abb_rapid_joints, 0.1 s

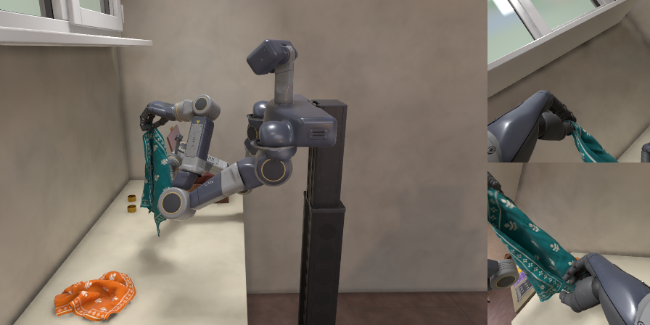R joints 57 35 -53 96 96 -79 16, 450 -97 1064, -34 86 -37, 92 38 3, 19, tips 15 30 124, 21 64 126, 4 64 125, -12 64 122, -27 67 109. L joints -5 69 -31 119 10 -101 33, 476 -26 1293, 61 -29 -74, -71 23 -67, 0, tips 15 -42 125, 22 -52 126, 6 -47 124, -12 -47 122, -28 -49 109. Torso joints 613. Base. Camera 183 1204 1542, -2 -96 -29, -100 2 0
T_ROB_R: MoveAbsJ [56.7,34.6,-52.6,96.2,95.8,-78.7,15.8], vmax, fine, tool0;
T_ROB_R: g_MoveTo 19.3;
T_ROB_R: Set_thumb [14.8,29.6,124.4];
T_ROB_R: Set_index [20.7,63.9,125.9];
T_ROB_R: Set_middle [4.1,64.0,125.1];
T_ROB_R: Set_ring [-12.2,64.3,121.8];
T_ROB_R: Set_little [-27.3,66.9,109.5];
T_ROB_L: MoveAbsJ [-4.5,68.8,-31.0,118.6,9.8,-101.1,33.2], vmax, fine, tool0;
T_ROB_L: g_MoveTo 0.0;
T_ROB_L: Set_thumb [14.9,-41.9,124.7];
T_ROB_L: Set_index [21.7,-52.5,126.3];
T_ROB_L: Set_middle [5.7,-47.4,124.4];
T_ROB_L: Set_ring [-12.5,-47.2,121.7];
T_ROB_L: Set_little [-27.6,-48.9,108.8];
Set_torso [613.1];
Set_base [0.0,0.0,0.0];

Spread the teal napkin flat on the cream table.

T_ROB_R: MoveAbsJ [56.8,34.6,-52.5,96.3,95.7,-78.7,15.9], vmax, fine, tool0;
T_ROB_R: Set_thumb [14.8,29.6,124.5];
T_ROB_R: Set_index [20.7,64.0,125.9];
T_ROB_R: Set_middle [4.1,63.8,125.9];
T_ROB_R: Set_ring [-12.1,63.8,121.7];
T_ROB_R: Set_little [-27.0,66.7,109.5];
T_ROB_L: MoveAbsJ [-4.6,68.8,-31.0,118.6,9.7,-101.1,33.3], vmax, fine, tool0;
T_ROB_L: Set_thumb [20.7,-82.6,100.6];
T_ROB_L: Set_index [18.5,-26.8,112.9];
T_ROB_L: Set_middle [4.8,-36.8,118.4];
T_ROB_L: Set_little [-27.5,-48.8,108.8];
Set_base [-0.1,0.0,0.0];
